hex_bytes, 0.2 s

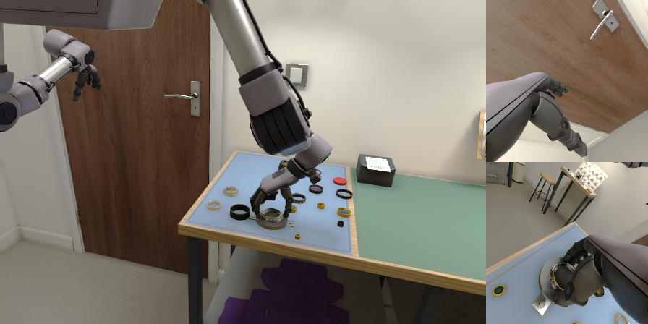R 108 516 821, 0 100 0, -100 0 -1, 64, tips 15 7 124, 24 86 125, 5 86 126, -11 40 66, -27 37 59. L -545 274 1187, -25 94 24, -23 18 -96, 96, tips 15 12 123, 26 -105 124, 5 -106 125, -16 -106 122, -40 -102 103. Base. Camera 544, 2 40 92, 100 -5 0

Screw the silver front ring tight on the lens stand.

80080080080680180A6447FD8378007FF7D38018007CB7FF800800800800800800800800800800800800000800800800800800800800800800800800800800800800800800800
